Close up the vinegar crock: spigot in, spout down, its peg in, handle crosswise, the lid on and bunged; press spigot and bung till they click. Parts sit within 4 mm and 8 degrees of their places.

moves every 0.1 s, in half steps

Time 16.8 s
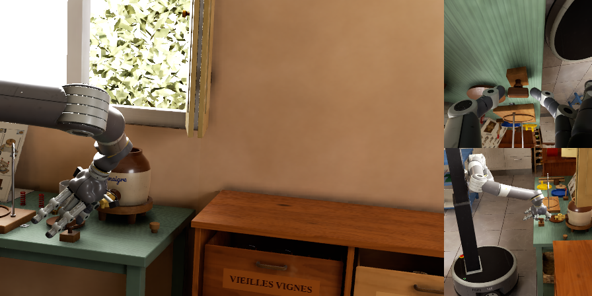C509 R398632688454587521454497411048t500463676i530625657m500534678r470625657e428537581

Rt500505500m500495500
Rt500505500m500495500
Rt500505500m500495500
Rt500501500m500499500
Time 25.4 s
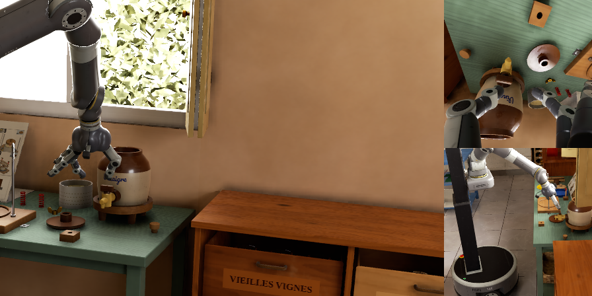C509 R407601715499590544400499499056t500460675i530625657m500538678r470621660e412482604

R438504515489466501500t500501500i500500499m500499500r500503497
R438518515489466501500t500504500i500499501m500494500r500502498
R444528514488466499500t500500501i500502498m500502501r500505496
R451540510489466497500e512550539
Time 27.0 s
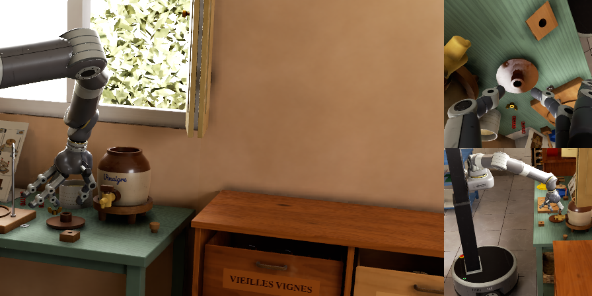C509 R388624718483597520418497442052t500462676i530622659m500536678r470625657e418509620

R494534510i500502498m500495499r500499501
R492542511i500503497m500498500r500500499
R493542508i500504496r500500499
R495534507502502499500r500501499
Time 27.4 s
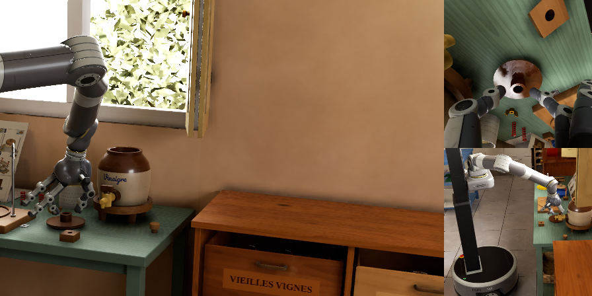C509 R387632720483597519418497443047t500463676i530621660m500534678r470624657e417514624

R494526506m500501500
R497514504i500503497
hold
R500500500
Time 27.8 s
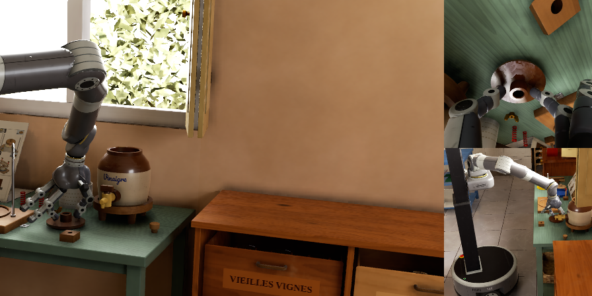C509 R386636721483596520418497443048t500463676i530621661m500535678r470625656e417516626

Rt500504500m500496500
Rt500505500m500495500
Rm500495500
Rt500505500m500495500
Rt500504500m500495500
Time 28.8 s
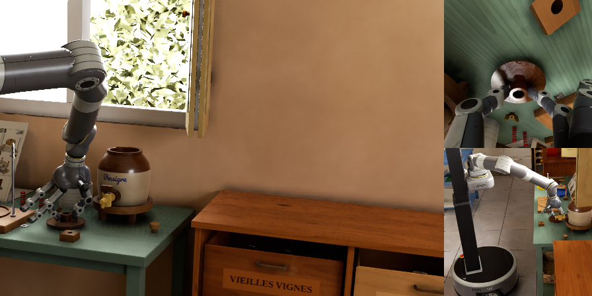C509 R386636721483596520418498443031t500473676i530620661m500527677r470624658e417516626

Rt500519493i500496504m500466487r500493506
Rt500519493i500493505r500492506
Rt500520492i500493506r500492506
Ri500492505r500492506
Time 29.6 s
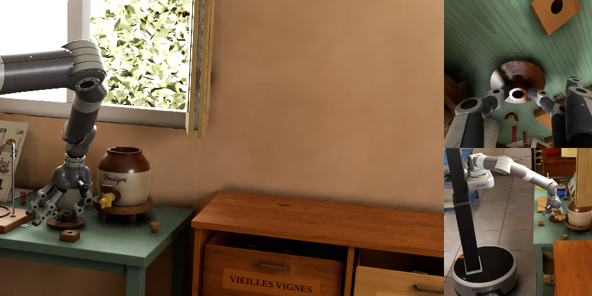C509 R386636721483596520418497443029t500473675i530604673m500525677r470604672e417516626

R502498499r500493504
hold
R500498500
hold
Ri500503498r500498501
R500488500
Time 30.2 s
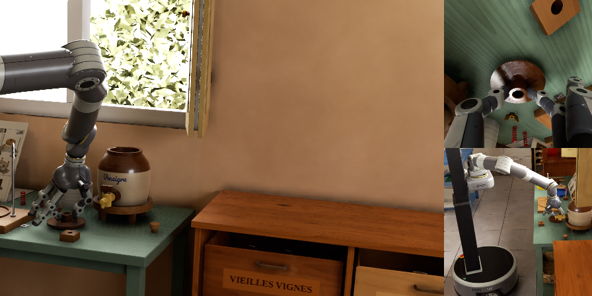C509 R386636721483596520418497443029t500473675i530605672m500525677r470598675e417516626

R500474500
R499450498e501472488
R501424497500502500500e500456479
R504406495500504500500e497442477
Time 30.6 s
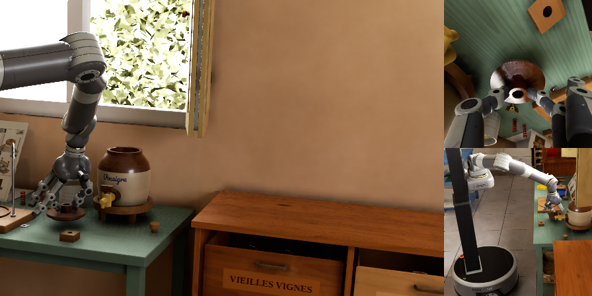C509 R386626721483596521417498444029t500473675i530605672m500525677r470597676e417510623

R505396497498506501500e493436474
R508392498498508501500e490436473
R512392501500508500500e488438473
R518392504500510500500e485442476
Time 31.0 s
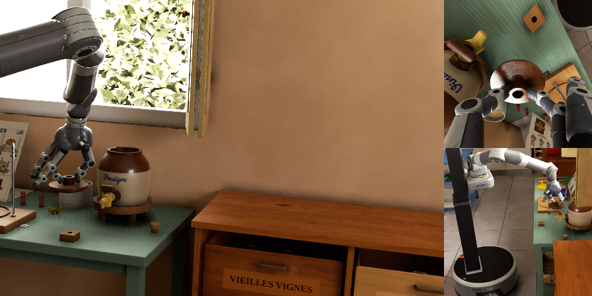C509 R388604721485596522414498448029t500473675i530605672m500525677r470597676e415496617

R524394510498512501500
R532398517498512501500
R538404527500514500500
R548412538500516500500
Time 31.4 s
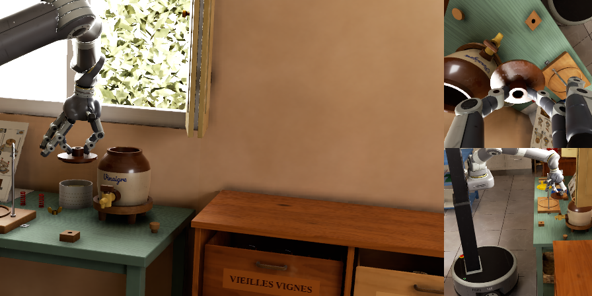C509 R395582724487596523410498457029t500473675i530605672m500525677r470597676e411485614

R556424549500516500500e486496525
R565442558500516500500e494518540
R572460566500516500500e500542550
R576478568500514500500e498554560
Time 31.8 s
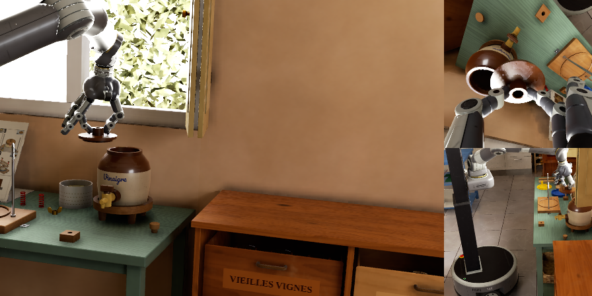C509 R409568737489596524405497468029t500473675i530605672m500525677r470597676e409489622

R574498569500512500500e496570568
R565514561501508497500e491568564
R552526545
R534526529
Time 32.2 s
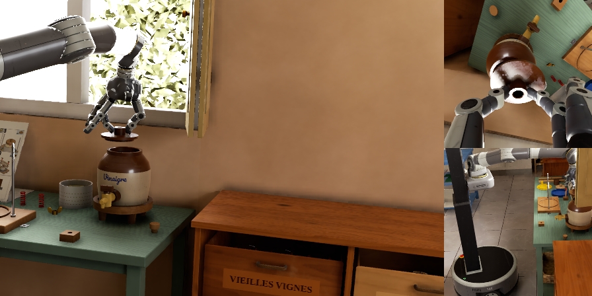C509 R423571749490597523404496474029t500473675i530605672m500525677r470597676e407503637

R518522517
R509516509
R504508503
hold
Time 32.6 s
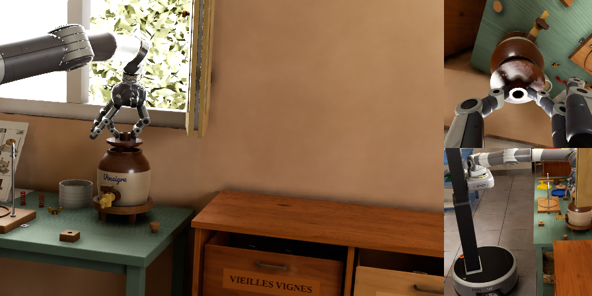C509 R426575752490597524404497474029t500473675i530605672m500525677r470597676e406507640

hold
hold
R499500498
R500502500
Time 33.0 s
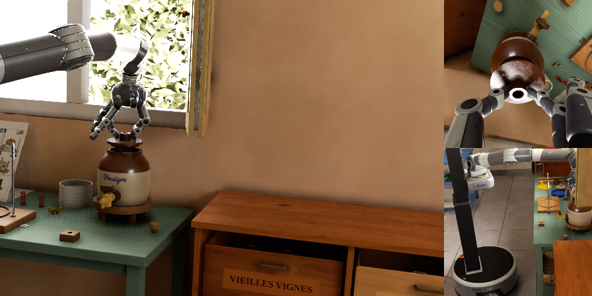C509 R426575752491597524404497474029t500473675i530605672m500525677r470597676e406506640

R500504500
R500506500
R500506500501500502500
R500506500
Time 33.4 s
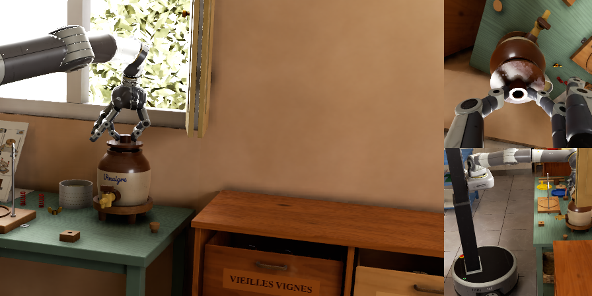C509 R426577752490596524404497474029t500473675i530605672m500525677r470597676e406507640

R500506500
R500508500
R500508500
R500508500
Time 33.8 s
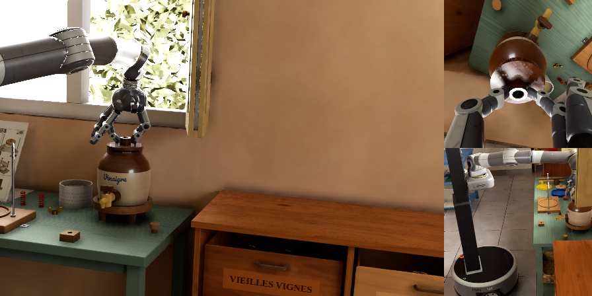C509 R426579752490596525404497474029t500473675i530605672m500525677r470597676e406509640

R499508498
R499508498
R499504498
hold
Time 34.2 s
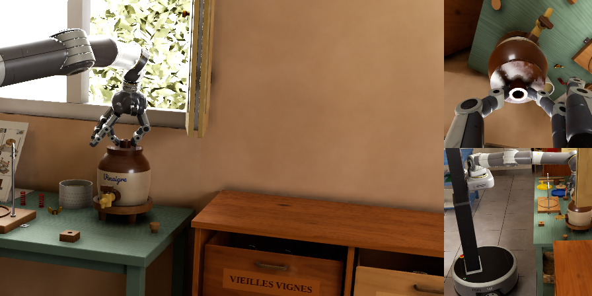C509 R426581752490596525404497474029t500473675i530605672m500525677r470597676e407509640

R500502500
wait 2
R500504500t500510497i500502499m500484495
Rt500500501i500501500m500499500
R498506501498500501500t500498500m500501500
Rt500497500m500502500
Rt500496500m500503500
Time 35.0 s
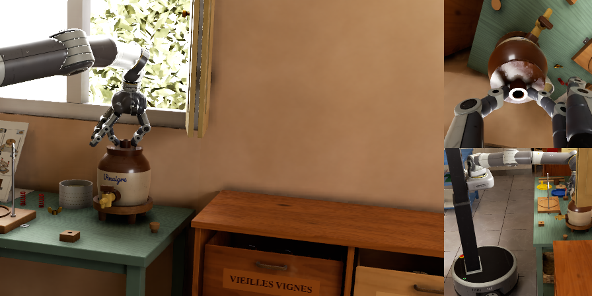C509 R426581752490596524403497474033t500472675i530605672m500528678r470597676e406509640

Rt500491500i500506496m500507500r500508496
Rt500489501i500512491m500507500r500516491
Rt500489501i500509494r500520487
Rt500490501i500512490r500516488
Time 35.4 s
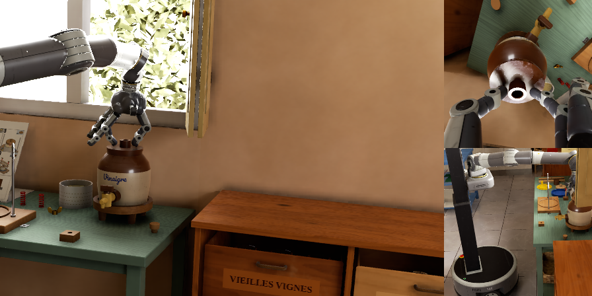C509 R426581752490596524404497474046t500466675i530611668m500535678r470612667e406509640

R504502498t500491502i500510492r500509492
R504490495t500492502i500508493r500508493
R505476488i500506495
R513466470t500501500i500504496r500508494
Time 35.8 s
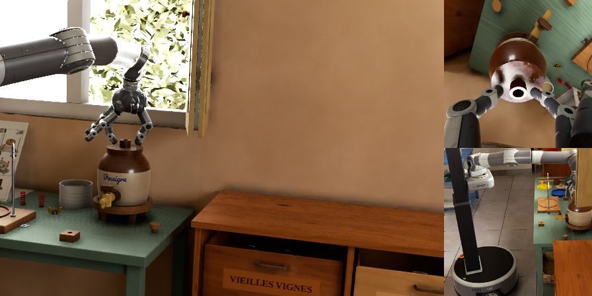C509 R427579751490597524404497474055t500457676i530622659m500536678r470617663e407508639

R523468449t500504499r500507494
R532492428503502501500t500505499r500505496
R534524416t500504500i500501499m500498500r500503497e547492411
R534544411t500502500i500500501m500496500r500500499
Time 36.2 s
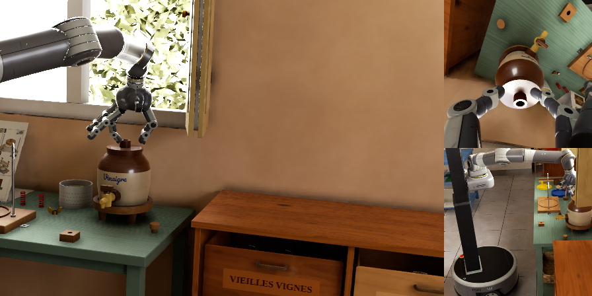C509 R433577737491596526403497475051t500461676i530624657m500535678r470624658e414503624

R532552417501498502500t500505499i500497503m500490498r500498501
R530556420t500502500i500500501m500498500r500503497
R531560422501500502500i500501499m500503500r500505496
R532564424503500501500m500505501r500508493e526528431
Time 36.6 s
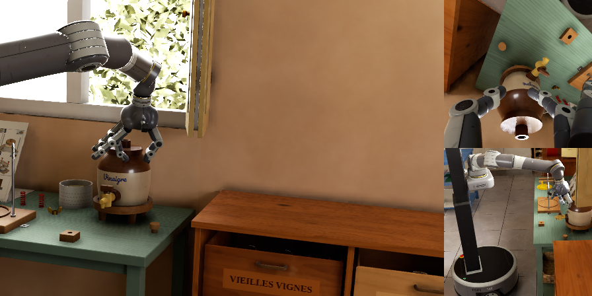C509 R440589719490596527403497474044t500464676i530624657m500531677r470620661e421505607

R531568427r500505496e525540432
R532570433501500502500i500503497e519540442
R533574439503500501500e515542449
R536580449503500501500
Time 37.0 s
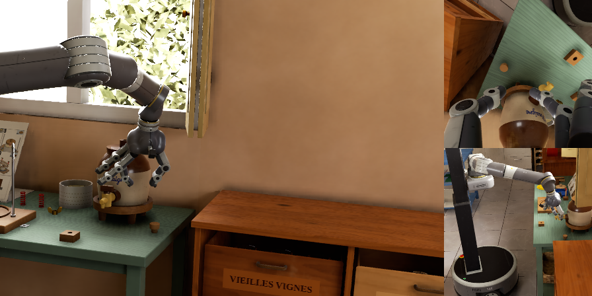C509 R447605704490595529403497474047t500464676i530622660m500534678r470625657e426514593

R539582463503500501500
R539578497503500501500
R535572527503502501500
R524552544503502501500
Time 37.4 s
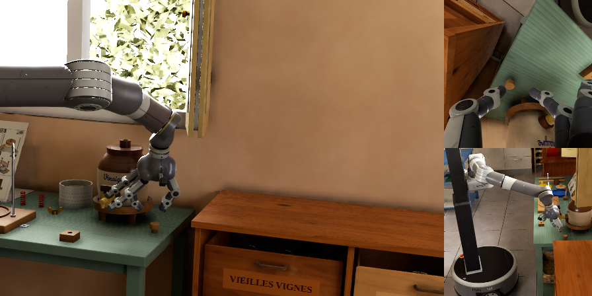C509 R455622702488594531403496474047t500464676i530622660m500534678r470625657e427527594

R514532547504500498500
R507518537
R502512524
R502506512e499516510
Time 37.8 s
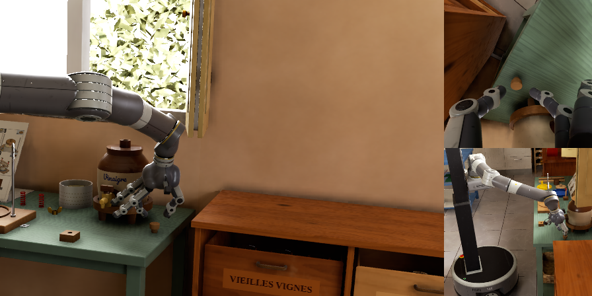C509 R457628710488594532404497474047t500464676i530622660m500534678r470625657e426532602

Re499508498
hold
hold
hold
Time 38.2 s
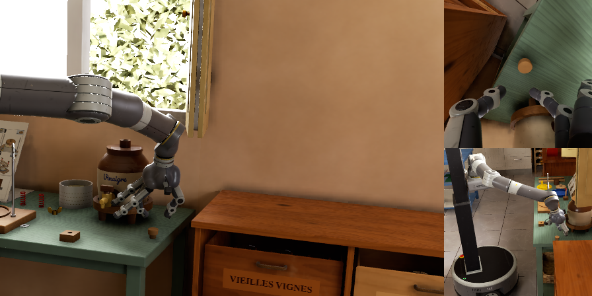C509 R457628711489594532403497474047t500464676i530622660m500534678r470625657e426534603

hold
R500494496498500501500
R501486490496500500500
R502486487492500498500
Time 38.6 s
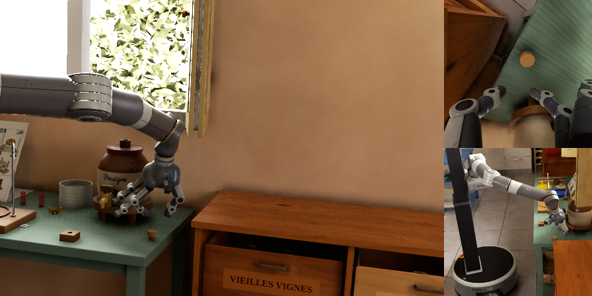C509 R457627710489594531403497474047t500464676i530622660m500534678r470625657e426532602

R501494488489500497500
R499500494492500498500
R498506496495500498500
R498506496
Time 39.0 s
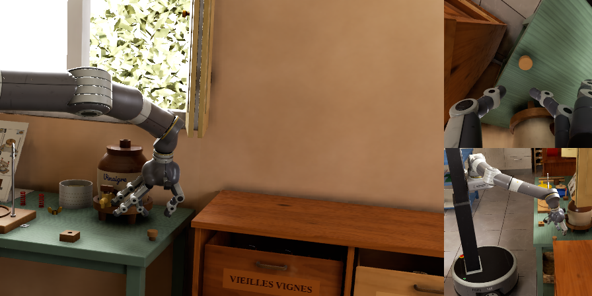C509 R457627708491596525403497474047t500464676i530622660m500534678r470625657e426530604

hold
hold
hold
R502488492500502500500
R504476482500506500500
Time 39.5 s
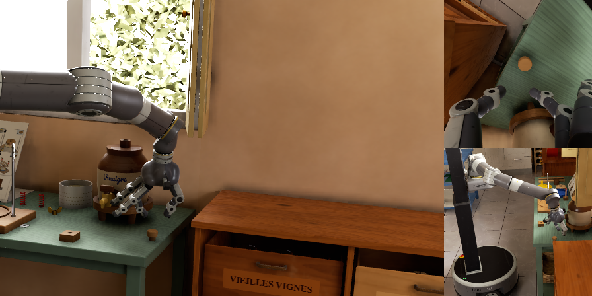C509 R457626707491596525403497475047t500464676i530622660m500534678r470625657e426529604

R501470461500514500500
R496478443498520501500
R498498442498518501500
R498518454500514500500e505496459
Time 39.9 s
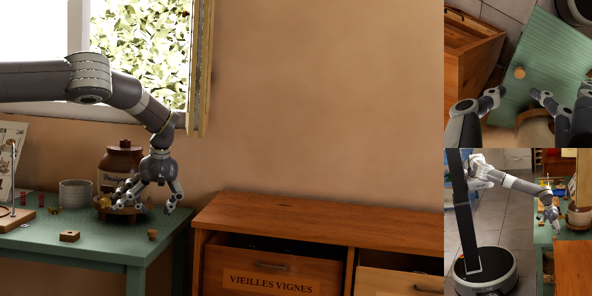C509 R457622697494597525401497487047t500464676i530622660m500534678r470625657e427521593

R497524474
R499520489499504503500
R499514498
R498508501500500500500
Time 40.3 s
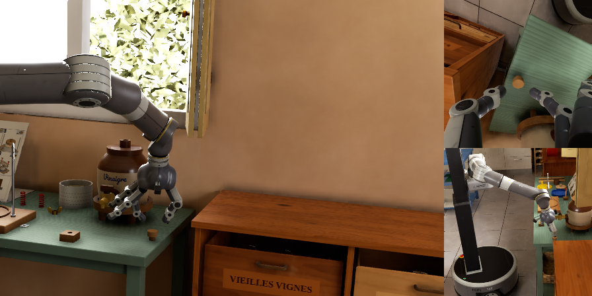C509 R457627693494597525400496492047t500464676i530622660m500534678r470625657e427523590

hold
R499498498
hold
hold
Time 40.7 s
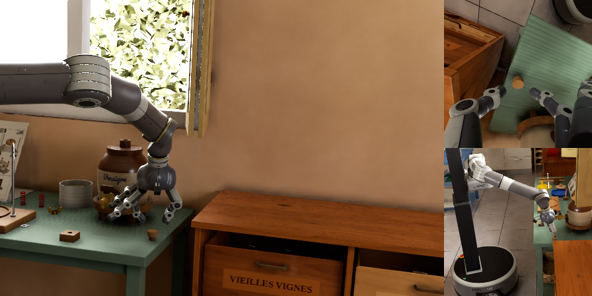C509 R457627693495597526400497491047t500464676i530622660m500534678r470625657e427523590

R498516505i500503497
R496532509t500503499i500502498m500495499r500498501
R495542512t500502500i500503497m500498500r500500499
R497542511t500503499i500503498m500496499r500499500
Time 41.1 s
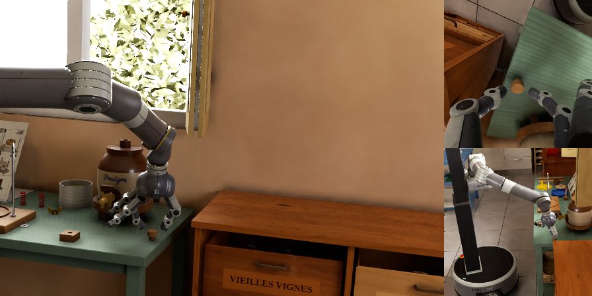C509 R456634695494597525400497491042t500466675i530621660m500531678r470623658e427526593

R499536510t500499500i500504497m500501500r500502499
R498528508t500500501r500501500
Rm500502501
R500502500
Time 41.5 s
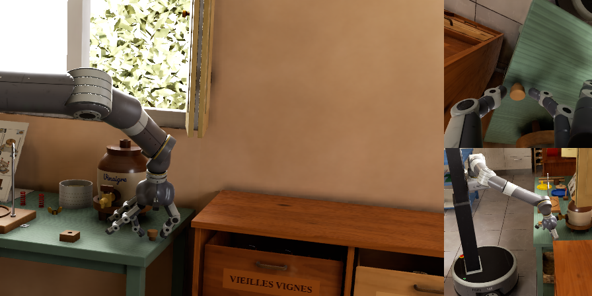C509 R456639696495597525400497491043t500466676i530623658m500532678r470625657e427530595

hold
R500500500t500505500m500496500
Rt500506500m500495500
Rt500506500m500495500
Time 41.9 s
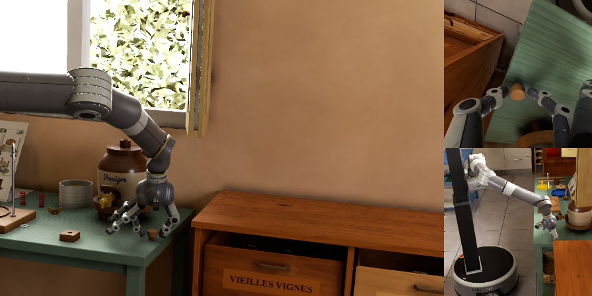C509 R456639696495597526400497491036t500470676i530623658m500529678r470624657e427530595

Rt500506500m500495500
Rt500506500m500495500
Rt500506500m500495500
Rt500501499m500498499
